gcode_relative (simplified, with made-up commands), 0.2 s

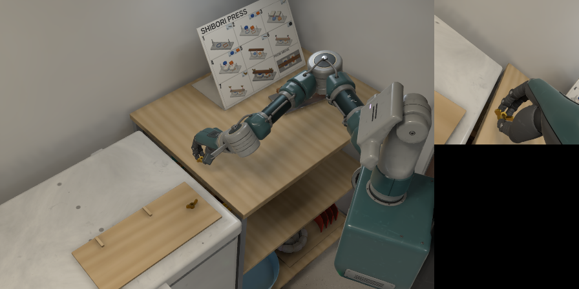R 556 -195 88, 20 -8 -98, 88 -42 22, 8, tips 15 35 124, 24 59 125, 6 57 125, -10 41 57, -22 41 51. Base. Camera 116 753 1179, 27 -66 -70, -92 -38 0

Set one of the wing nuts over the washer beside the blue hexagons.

G91 G1 X-15.3 Y-50.9 Z13.8 A-2.3 B-5.4 C0.4 S0.0
M100 (ring) -0.1 1.6 -1.1
